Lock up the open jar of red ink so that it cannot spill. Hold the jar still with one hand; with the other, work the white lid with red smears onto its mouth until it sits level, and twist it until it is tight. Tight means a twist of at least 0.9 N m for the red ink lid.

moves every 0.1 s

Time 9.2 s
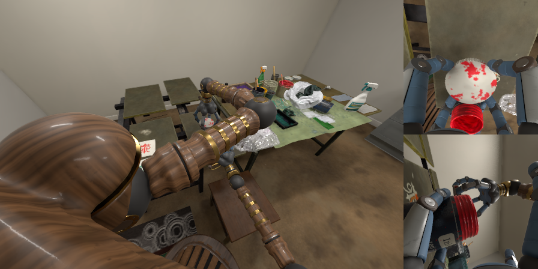C546 R524657394463466586578438509188t500428689i637500663m500636664r411502685e583666234 L510653432501600500531499595098t500559678i558499678m500441678r441500678e549564336

L513475461499486500500e521486468
L513485456499486500500e521491465
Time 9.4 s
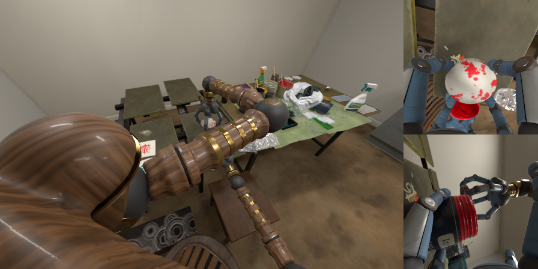C546 R524658394463466586578438509188t500428689i637500663m500636664r411501685e583666235 L512649426501600501523499597098t500559678i558499678m500441678r441500678e554561329

L514491454499485501500e521493461
L515496455499485501500e519496461
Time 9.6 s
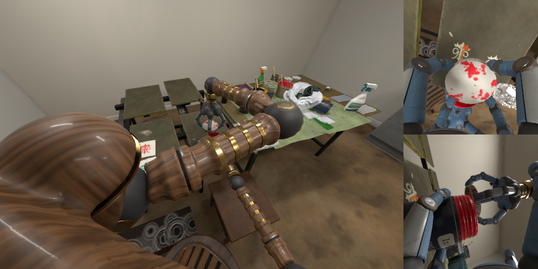C546 R524658394463466586578438509188t500428689i637500663m500636664r411501685e583666235 L516646414501600501509499600098t500559678i558499678m500441678r441500678e559559320

L513500460499486500500e515499466
L510502468499486500500
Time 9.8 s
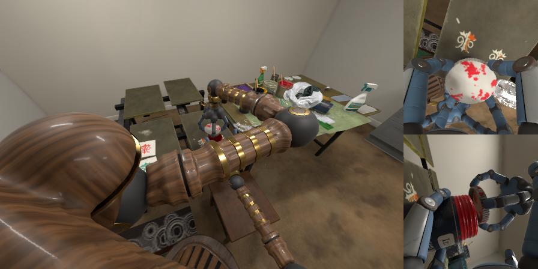C546 R524658394463466586578438509188t500428689i637500663m500636664r411501685e583666235 L518646407500600501501499600098t500559678i558499678m500441678r441500678e563558312

L506503479499489500500
L503502488499494500500
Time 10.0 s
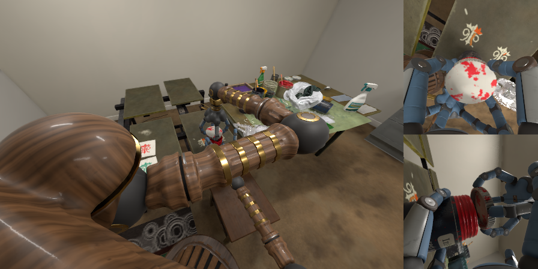C545 R524658394463466586578438509188t500428689i637500663m500636664r411501685e583666235 L521646401500600501489499599098t500559678i558499678m500441678r441500678e564558307

L501501494499497500500
hold
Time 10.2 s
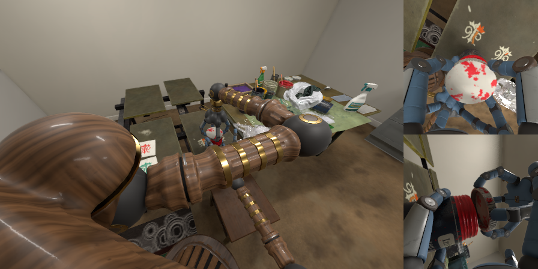C546 R524658394463466586578438509188t500428689i637500663m500636664r411501685e583666235 L521647399500600500486500599098t500559678i558499678m500441678r441500678e565558306

R499499499
L499499499
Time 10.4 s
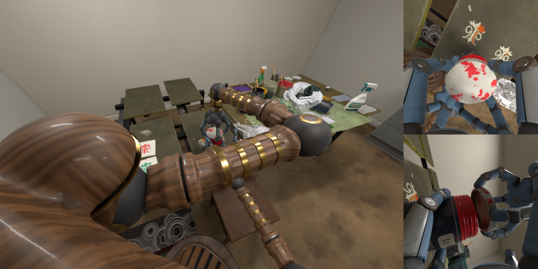C546 R524658394463466586578438509188t500428689i637500663m500636664r411501685e583666235 L521647399500600500486500599098t500559678i558499678m500441678r441500678e565558306

Ri503500497m500504496
L501501500
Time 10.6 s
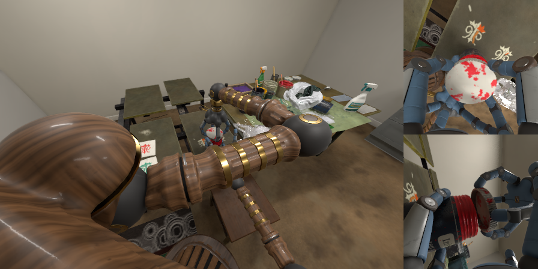C546 R524658394463466586578438509189t500428689i637500663m500636664r411501685e583666235 L521647399500600500486500599098t500559678i558499678m500441678r441500678e565558306

L504504501
L503507501
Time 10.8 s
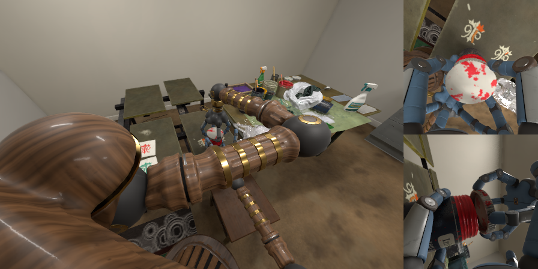C546 R524658394463466586578438509190t500428689i639500661m500638661r411501685e583666235 L522648399500600500486500599098t500559678i558499678m500441678r441500678e565559306

Rm500502499 L501509500
L499510499
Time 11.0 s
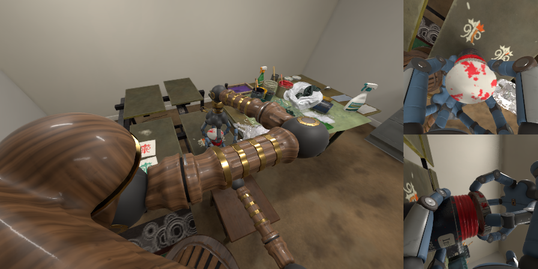C546 R524658394463466586578438509192t500428689i639500661m500639661r411501685e583666235 L522650400500600500486500599098t500559678i558499678m500441678r441500678e565560306

L499510499i452503480m499548481
L499510499e499505503
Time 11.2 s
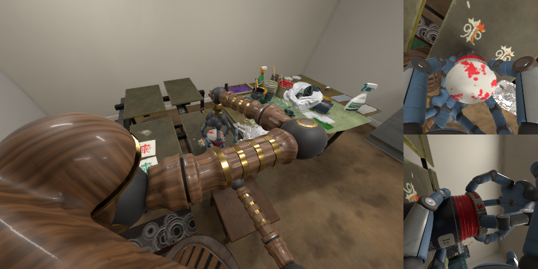C546 R524658394463466586578438509193t500428689i639500661m500640660r411501685e583666235 L522653399500600500486500599098t500559678i558500678m500442678r441500678e565561306

L499510499e499506504
L499510499e499506503
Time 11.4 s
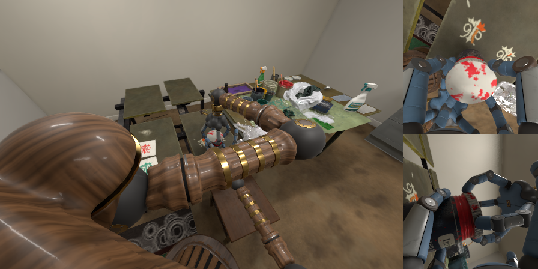C546 R524658394463466586578438509193t500428689i639500661m500640660r411501685e583667235 L522655399500600500486500599098t500559678i558500678m500442678r441500678e565563307

L499509499
R499500499 L500505499
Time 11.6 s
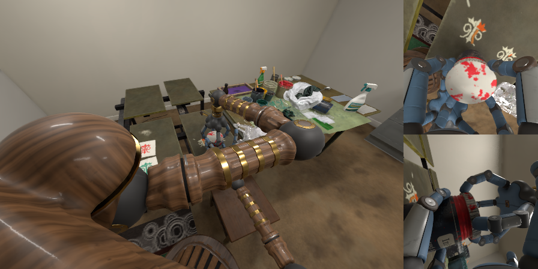C545 R524658394463466586578438509193t500428689i639500661m500640660r410501685e583666235 L522656400500600500486500599098t500559678i558500678m500441678r441500678e565563307

hold
hold
Rt500483497
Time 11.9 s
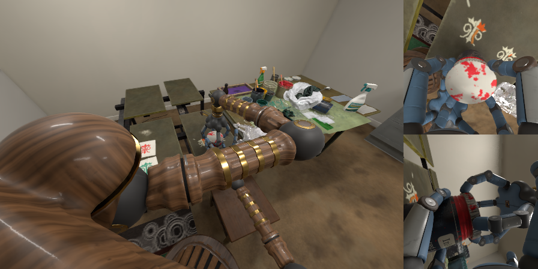C545 R524658394463466586578438509192t500429689i639500661m500640660r411502685e583666236 L522656400500600500486500599098t500559678i558500678m500441678r441500678e565563307

Rt500469494
Rt500468493
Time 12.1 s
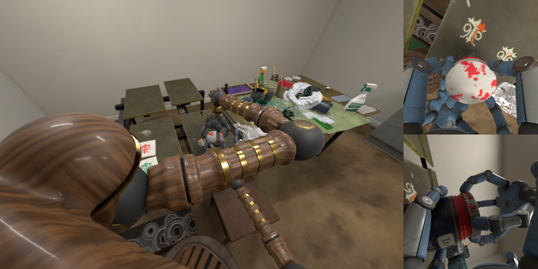C545 R525658394463466586578438509196t500421688i639500661m500640660r411501685e583666236 L522656400500600500486500599098t500559678i558500678m500441678r441500678e565563307

Rt500474492 L499506500
Rt500486494
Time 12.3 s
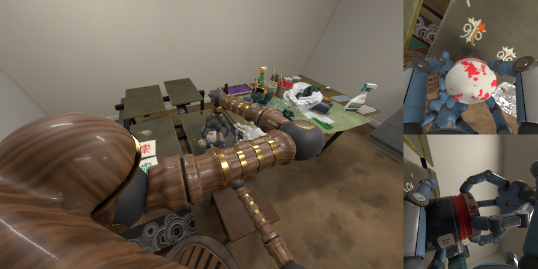C545 R525658394463466586578438509196t500395681i639500661m500640660r411501685e583666236 L522656400500600500486500599098t500559678i558500678m500441678r441500678e565563307

Rt500494497 Li452500480m500548480
Rt500500499
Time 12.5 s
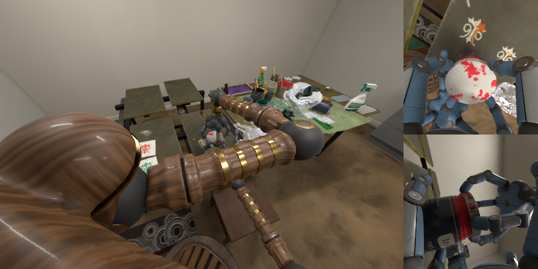C545 R524658394463466586578438509196t500389678i639500661m500640660r411501685e583666236 L522656400500600500486500599098t500559678i558499678m500441678r441500678e565563308

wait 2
Rt500501500r493499496
Rt500526508
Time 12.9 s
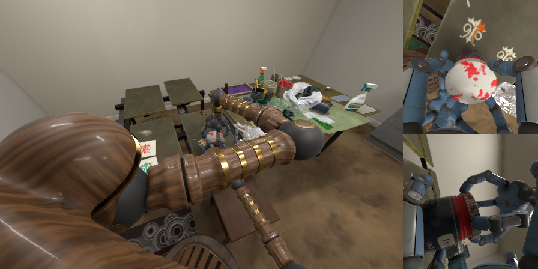C545 R524658394463466586578438509196t500391679i639500661m500640660r409501683e583666236 L522656400500600500486500599098t500559678i558499678m500441678r441500678e565563308

Rt500530509r493499496
Rt500531507r505499499
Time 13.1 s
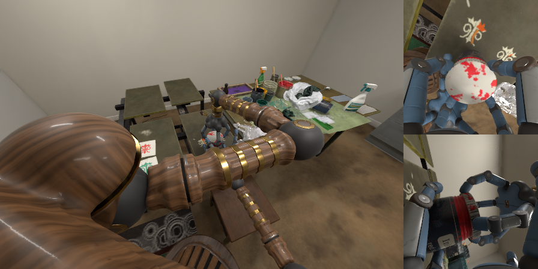C545 R524658394463466586578438509196t500415686i639500661m500640660r404501681e583666236 L522656400500600500486500599098t500559678i558499678m500441678r441500678e565563308

Rt500531503r520499502
Rt500532501r513499503
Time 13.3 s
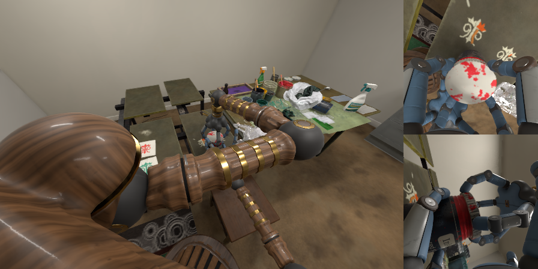C545 R524659394463466586578438509191t500430688i639500661m500640660r410501681e583666236 L522656400500600500486500599098t500559678i558499678m500441678r441500678e565563308

Rt500532499r507499504
Rt500531498 L499505499
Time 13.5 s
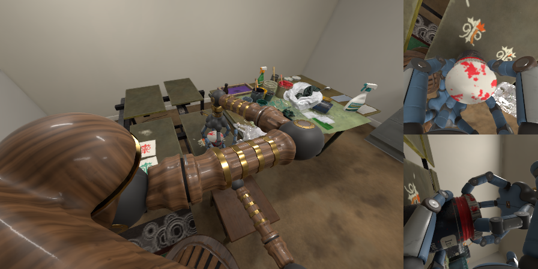C545 R524659394462467586578438510185t500436689i639500661m500640660r408505683e583666235 L523656400500600500486500599098t500559678i558499678m500441678r441500678e565563307

R501496500t500531497
Rt500531496
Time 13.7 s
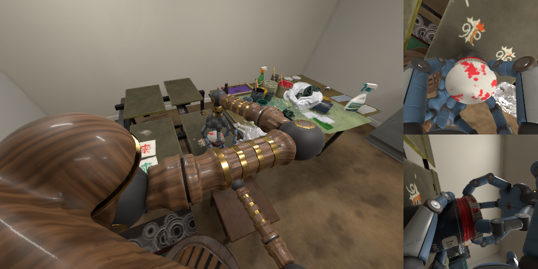C545 R523659393462467586577437510181t500440690i639500661m500640660r407507683e583666235 L523656400500600500486500599098t500559678i558499678m499442678r441500678e565563307

Rt500531496
Rt500531495
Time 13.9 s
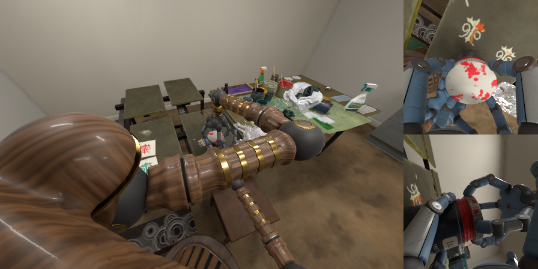C545 R523660393462467586577437510180t500441690i639500661m500640660r407508683e583666235 L523656400500600500486500599098t500559678i558499678m499442678r441500678e565563307

Rt500531495 L497506498500502500500
L497506497500513500500t500465488i453502481m502547481r549499480
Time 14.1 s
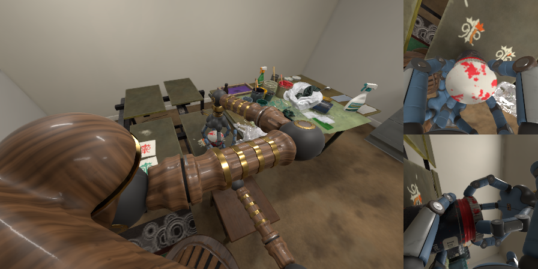C545 R523660393461467586577437511178t500443691i639500661m500640660r406508683e583666235 L523656400500600500490500600098t500559678i557499678m499442678r440501678e565563307

R504495501 L496506497500527500500
L496506497500538499500e499505503
